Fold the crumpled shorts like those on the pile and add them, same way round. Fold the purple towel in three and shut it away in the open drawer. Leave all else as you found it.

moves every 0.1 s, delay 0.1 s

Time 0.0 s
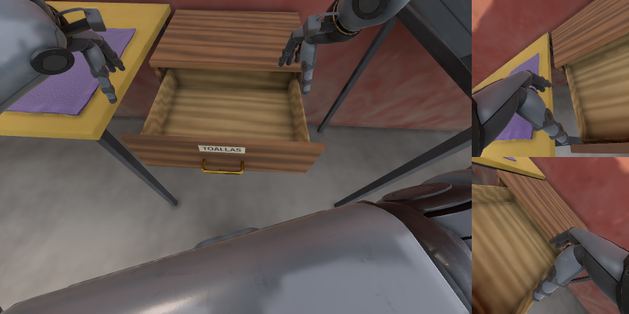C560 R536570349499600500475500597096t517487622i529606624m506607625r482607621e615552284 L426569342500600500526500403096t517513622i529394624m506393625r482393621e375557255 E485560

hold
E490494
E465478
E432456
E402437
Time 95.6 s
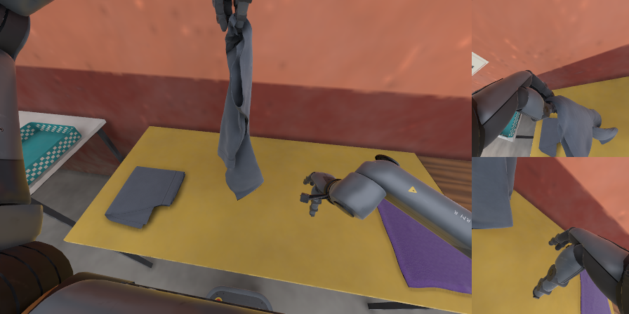C549 R560630319500600500520500598094t517491623i529602625m506602625r482603621e621581233 L500523360500600500537500407000t516457622i524442625m506443624r487449621e428508306 E509549

R492501497500499500500 L502499501500484500500e515485493
R492501497 L502499500500484500500e516485493
R492501497t500499500i500501500r500501500 L502499500500484500500e517486492
R492500497 L502499500500484500500e518487492
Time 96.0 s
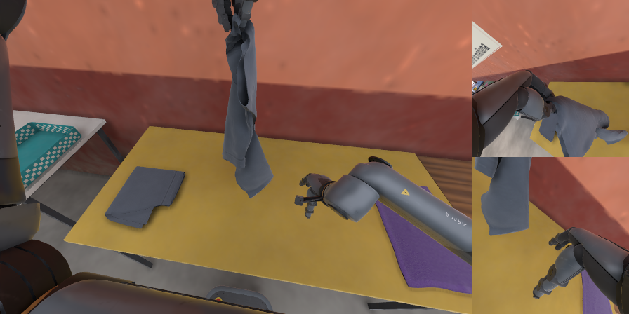C549 R556631318500600500519500598095t517491623i529603625m506603625r482603621e620583234 L501524360500600500559500419000t516457622i524442625m506443624r487449621e434502303 E509549

R492500497500499500500 L501499500500484500500e518488492
R493501498 L501498500500485500500e518489492
R493501498m500501500 L501499500501486500500e518490492
R493501498 L501499500501486500500e518491491
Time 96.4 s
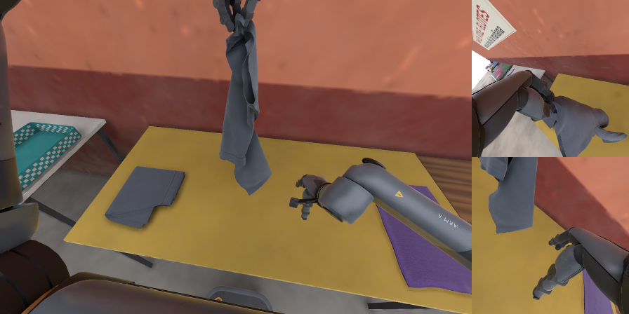C549 R553631317500600500518500598096t517490623i529602625m506603625r482604621e619585236 L502523360500600500576500435000t516457622i524442625m506443624r487449621e442496300 E509549

R493501497500499500500 L501498499500487500500e518491492
R494501497 L501498499500488500500e518492492
R495500498t500499500 L501499500500488500500e518494492
R495500498 L501499500500489500500e517496494
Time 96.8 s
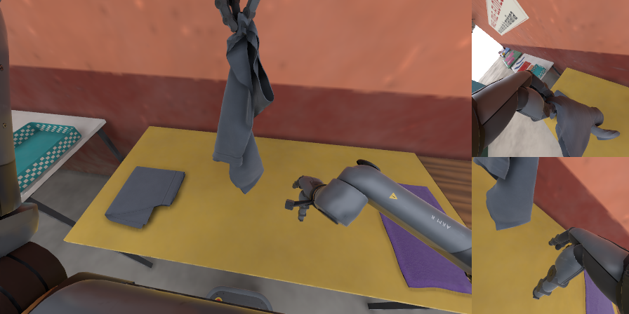C549 R550631316500600500517500598096t517490623i529602625m506604625r482604621e618586237 L503523360500600500587500451000t516457622i524442625m506443624r487449621e450493296 E509549

R495500498 L500499500500490500500e516496494
R495501499 L500500500500490500500e516496493
R496501499 L500499499500491500500e516497493
R497501498500499500500 L500499499500492500500e516497493
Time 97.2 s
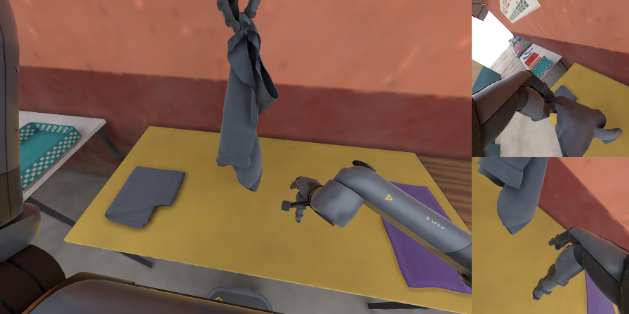C549 R548632316500600500517500598096t517489623i529602625m506604625r482604621e617588238 L503523360500600500594499465000t516457622i524442625m506443624r487449621e457491293 E509549

R497500498r500501500 L500499499500492500500e515498493
R497500498 L500499499500493500500e514499494
R497500499 L500499500501494500500e513499495
R497500499 L500499500501495501500e512500495
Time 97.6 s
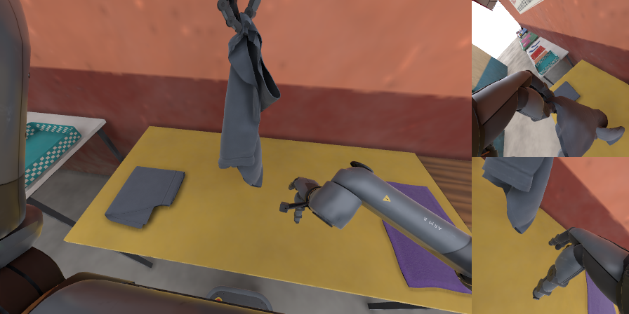C549 R547632315500600500517500599096t517490623i529602625m506604625r482604621e617588238 L503523360501600500597499475000t516457622i524442625m506443624r487449621e463490290 E509549

L499499500500495500500e511500496
R499500499 L499499499500497500500
R499500500 L500499499
hold
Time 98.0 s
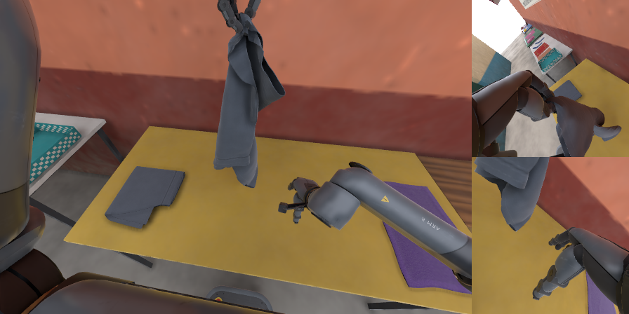C549 R546632315500600500517500599096t517490623i529602625m506604625r482605621e616589239 L503523360500600500598500481000t516457622i524442625m506443624r487449621e467490288 E509549

hold
hold
hold
R500500499
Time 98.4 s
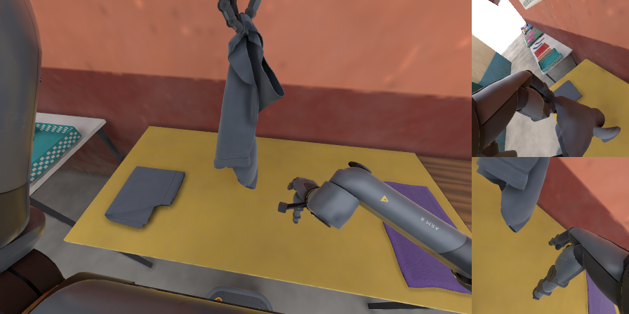C549 R546632315500600500517500599096t517490623i529602625m506604625r482605621e616589239 L503523360500600500598500480000t516457622i524442625m506443624r487449621e467490288 E509549

hold
hold
hold
hold
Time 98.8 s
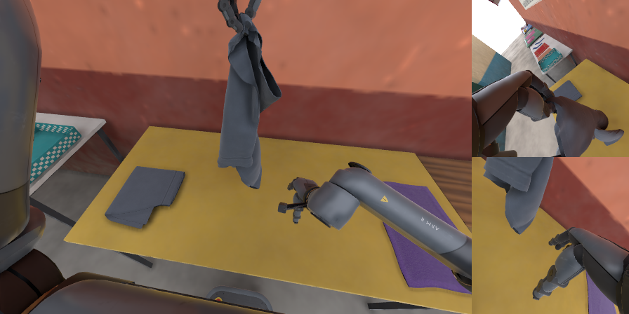C549 R546632315500600500517500599096t517490623i529602625m506604625r482605621e616589239 L503523360500600500598500480000t516457622i524442625m506443624r487449621e467490289 E509549

hold
hold
hold
hold
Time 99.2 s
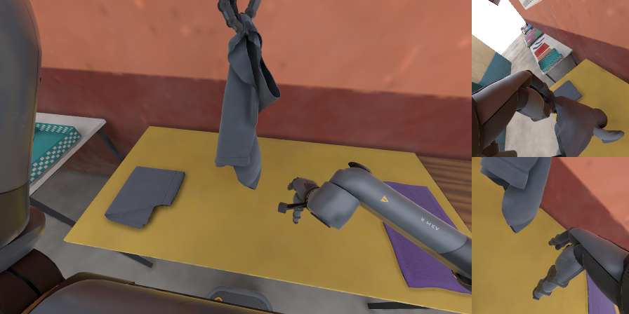C549 R546632315500600500517500599096t517490623i529602625m506604625r482605621e616589239 L503523360500600500598500480000t516457622i524442625m506443624r487449621e467490288 E509549

hold
hold
hold
hold
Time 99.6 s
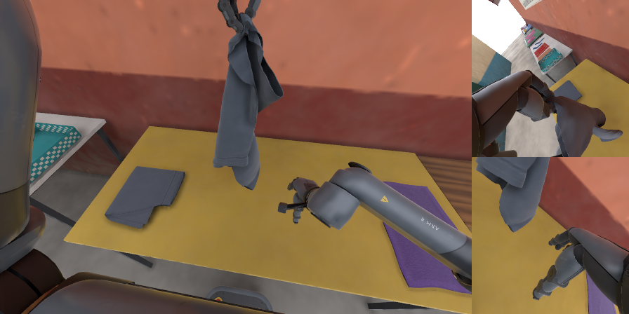C549 R546632315500600500517500599096t517490623i529602625m506604625r482605621e616589239 L503523360500600500598500480000t516457622i524442625m506443624r487449621e467490288 E509549

hold
hold
hold
hold
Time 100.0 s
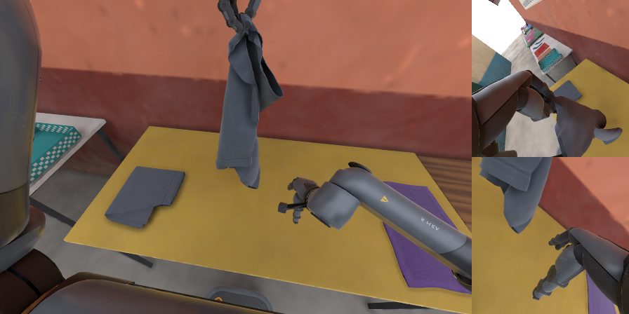C549 R546632315500600500517500599096t517490623i529602625m506604625r482605621e616589239 L503523360500600500598500480000t516457622i524442625m506443624r487449621e467490288 E509549

hold
hold
hold
hold
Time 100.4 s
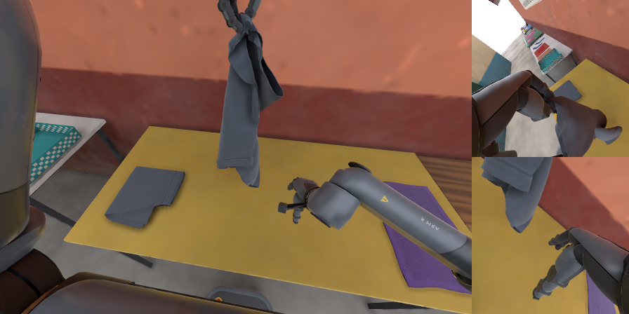C549 R546632315500600500517500599096t517490623i529602625m506604625r482605621e616589239 L503523360500600500598500480000t516457622i524442625m506443624r487449621e467490288 E509549

hold
hold
hold
hold
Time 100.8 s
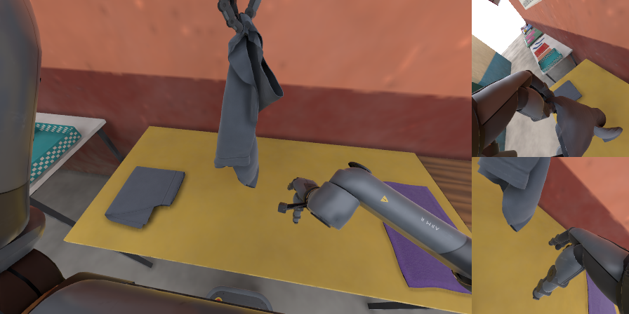C549 R546632315500600500517500599096t517490623i529602625m506604625r482605621e616589239 L503523360500600500598500480000t516457622i524442625m506443624r487449621e467490288 E509549

hold
hold
hold
hold
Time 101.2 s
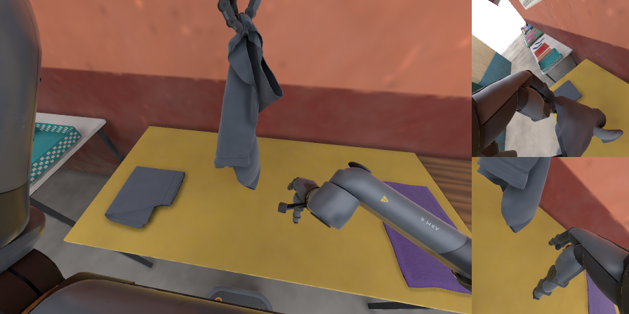C549 R546632315500600500517500599096t517490623i529602625m506604625r482605621e616589239 L503523360500600500598500480000t516457622i524442625m506443624r487449621e467490288 E509549

hold
hold
hold
hold
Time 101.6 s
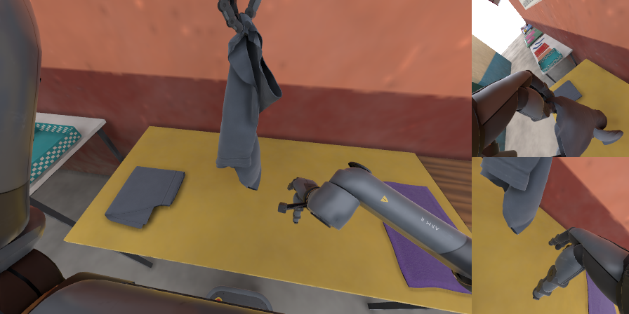C549 R546632315500600500517500599096t517490623i529602625m506604625r482605621e616589239 L503523360500600500598500480000t516457622i524442625m506443624r487449621e467490288 E509549

hold
hold
hold
hold
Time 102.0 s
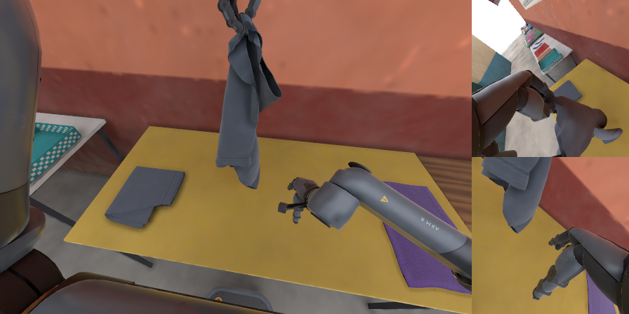C549 R546632315500600500517500599096t517490623i529602625m506604625r482605621e616589239 L503523360500600500598500480000t516457622i524442625m506443624r487449621e467490288 E509549

hold
hold
hold
hold
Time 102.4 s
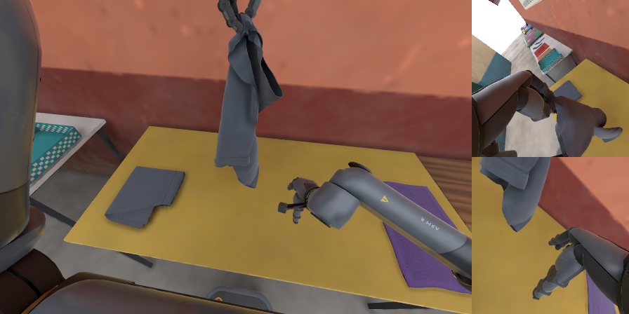C549 R546632315500600500517500599096t517490623i529602625m506604625r482605621e616589239 L503523360500600500598500480000t516457622i524442625m506443624r487449621e467490288 E509549

hold
hold
hold
hold
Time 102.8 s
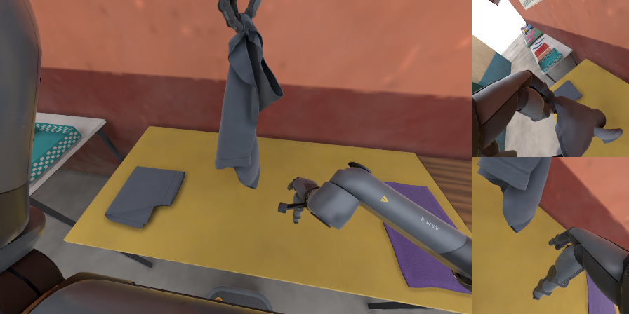C549 R546632315500600500517500599096t517490623i529602625m506604625r482605621e616589239 L503523360500600500598500480000t516457622i524442625m506443624r487449621e467490288 E509549

hold
hold
hold
hold
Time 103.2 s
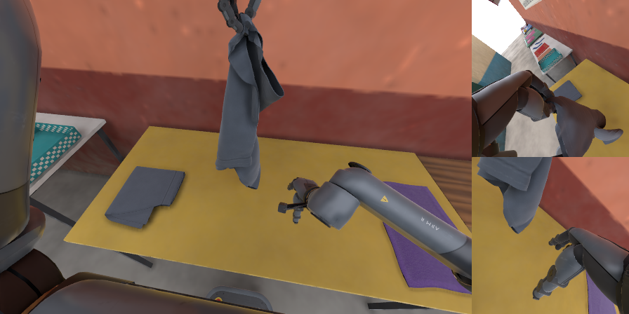C549 R546632315500600500517500599096t517490623i529602625m506604625r482605621e616589239 L503523360500600500598500480000t516457622i524442625m506443624r487449621e467490288 E509549

hold
hold
hold
hold
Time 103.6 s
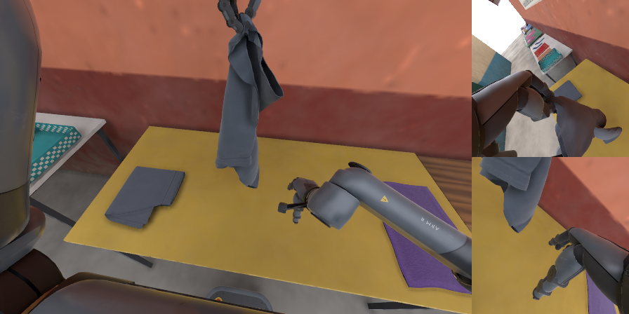C549 R546632315500600500517500599096t517490623i529602625m506604625r482605621e616589239 L503523360500600500598500480000t516457622i524442625m506443624r487449621e467490288 E509549

hold
hold
hold
hold
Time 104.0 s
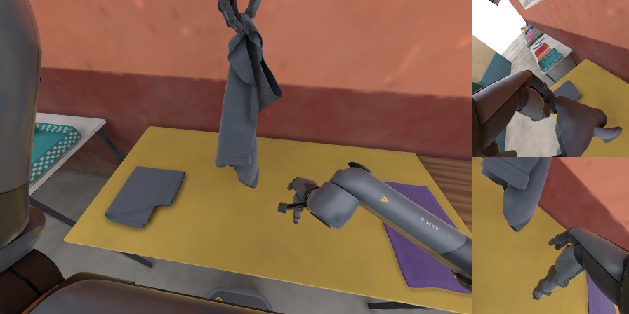C549 R546632315500600500517500599096t517490623i529602625m506604625r482605621e616589239 L503523360500600500598500480000t516457622i524442625m506443624r487449621e467490288 E509549

hold
hold
hold
hold
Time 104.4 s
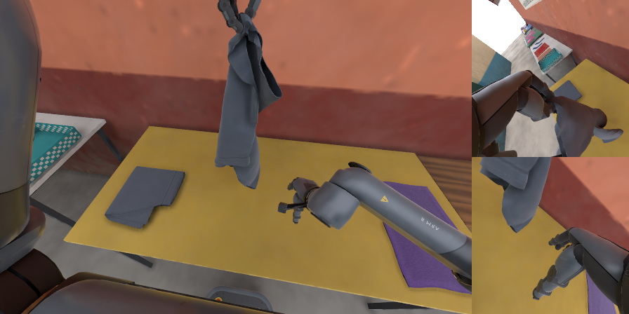C549 R546632315500600500517500599096t517490623i529602625m506604625r482605621e616589239 L503523360500600500598500480000t516457622i524442625m506443624r487449621e467490288 E509549

hold
hold
hold
hold
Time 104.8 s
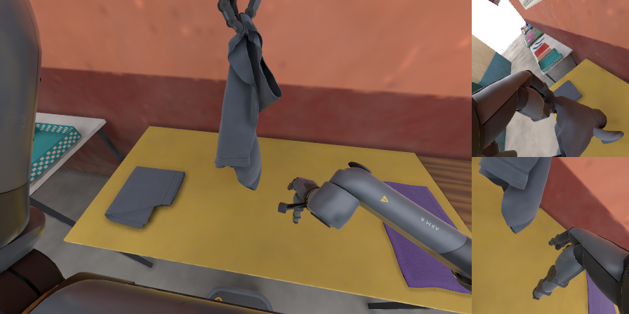C549 R546632315500600500517500599096t517490623i529602625m506604625r482605621e616589239 L503523360500600500598500480000t516457622i524442625m506443624r487449621e467490288 E509549

hold
R499499501500500502500 L500499500500501500500
R498497502500500503500t500501500r500499500 L500499500500502500500
R498496503501500503500 L500499499500502500500
R497496503501499504500i500501500m500499500r500498500 L500498499500502500500
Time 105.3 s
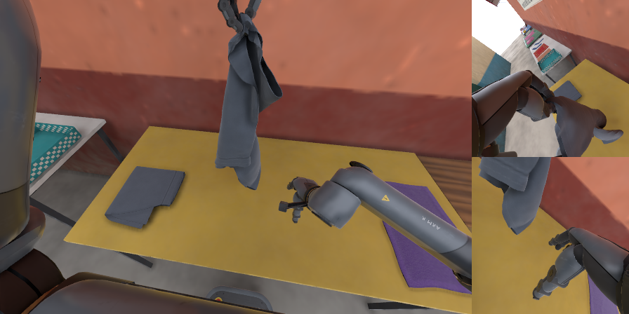C549 R546632315498600500517500599096t517490623i529602625m506604625r482604621e616589239 L503523361500600500598500479000t516457622i524442625m506443624r487449621e467490289 E509549

R496495503501499505500r500499500 L499499499500503500500
R496495504500500505500t500501501i500499500m500498500r500499500 L500499499500504500500
R496494505500500505500r500499500 L500499499500504500500
R495493506501499506500t500502501i500498500m500498500r500498500e499503497 L500499499501504499500
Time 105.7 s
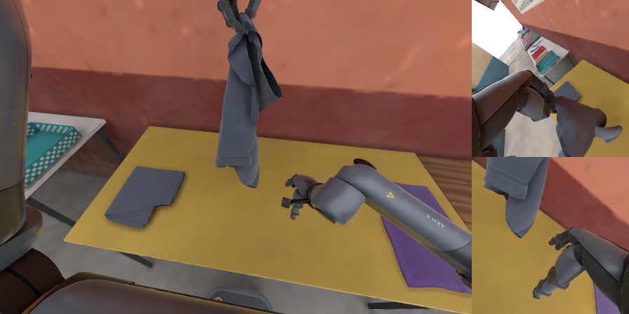C549 R544630317491600501516500599095t517491623i529602625m506603625r482603621e617589238 L503523360500600500597500474000t516457622i524442625m506443624r487449621e466489288 E509549

R495494506501499507500 L500499499501505499500
R495494505501500507500t500502500i500499500m500498500r500498500 L499498499500505500500
R494493506501500508500t500502501i500498501 L499498499500506500500
R494492507501499508500t500507502i500495501m500497500r500498500 L500499499500506500500
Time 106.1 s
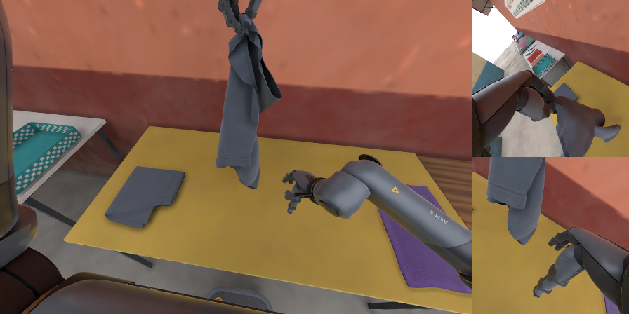C549 R542627320482598502515500599091t517493624i528600625m506601625r483601621e616590237 L503523360500600500595500468000t516457622i524442625m506443624r487449621e463488287 E509549

R494491508501499509500t500502500i500499500m500499500 L500500499500506500500
R493491508501499509500t500507501i500497500m500498500r500497500 L500499500500506500500
R493491508501499510500t499499499i500501499m500499500r500498500 L500498499501507500500
R492491509502500510500t499505501i500497500m500497500r500497500 L500499499501508500500
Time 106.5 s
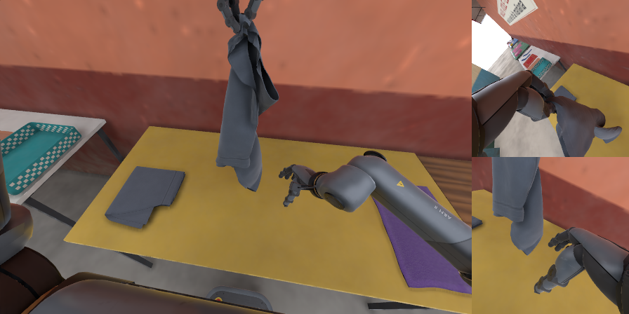C549 R538623323469595503513501599083t517498625i528597625m506599625r483599621e616590237 L503523360500600499591500459000t516457622i524442625m506443624r487449621e461487286 E509549

R492491508502500510500t500497499i500500499m500498500 L500499499500507500500
R492491508501499510500t500502500i500498500r500498500 L500499499500507500500
R493491509501499510500t500511501i500494501m500496500e495508499 L500499499500507500500e494496495
R493491509501499510500t500501499i500498500m500497500r500498500 L500499499500508499500
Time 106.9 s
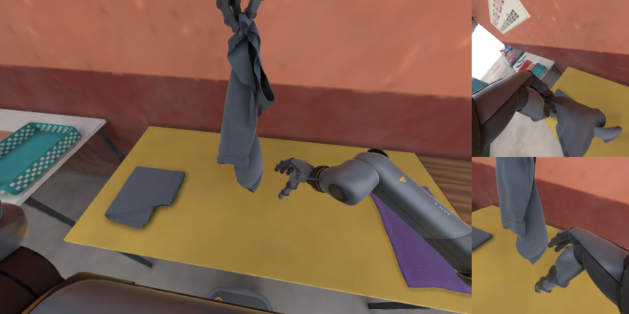C549 R535619327455589505512501599080t517499624i528595625m506596625r483596621e615592237 L503523360500600500586500449000t516457622i524442625m506443624r487449621e457485286 E509549

R492491508501499510500t500501500i500497500r500498500 L499499499500507499500
R492490509502499510500t500507500i500494500m500497500r500497500 L499499499500507500500
R492491509502500510500t500497499i500501500m500499500 L499499499501507500500
R493492508501500510500t500504500i500498500m500498500r500497500 L500498500501507500500
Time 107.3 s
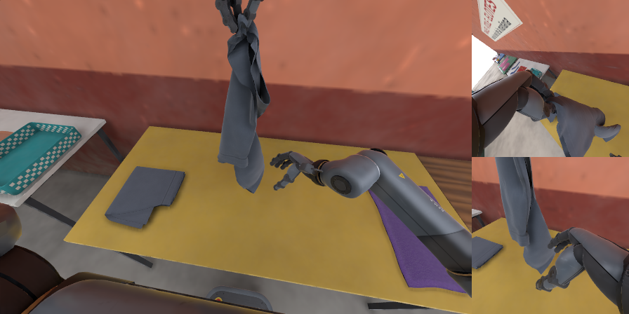C549 R531615331442582505510501599070t517505625i527590625m506593625r483593621e613595237 L503523360500600499580499440000t516457622i524442625m506443624r487449621e454484284 E509549

R493492507501499509500t500495499i500502499 L500499499500507500500
R493493507501499508500t500501500i500499500m500498500r500498500 L500499499500506500500
R493493507501499508500t500509500i500495500m500496500 L500499499500505500500
R494493507501500508500t500499500i500499500m500499500r500499500 L500499500500505499500
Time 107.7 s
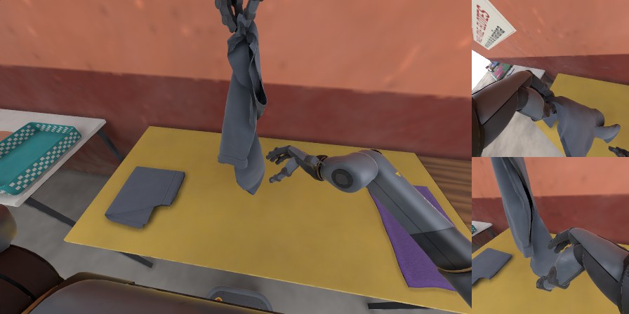C549 R528611335432573506509501600069t517504624i527590625m506591625r483591621e611598238 L503523360500600500573500432000t516457622i524442625m506443624r487449621e451483284 E509549

R495494506501500507500t500503500i500496500m500498500r500499500 L500499500500505499500
R495495505501500506500t500496499i500501500m500499500r500498500 L500499499500505500500
R495495504501500506500i500501500 L500499499500504500500
R496495504500499506500 L500499499500504500500
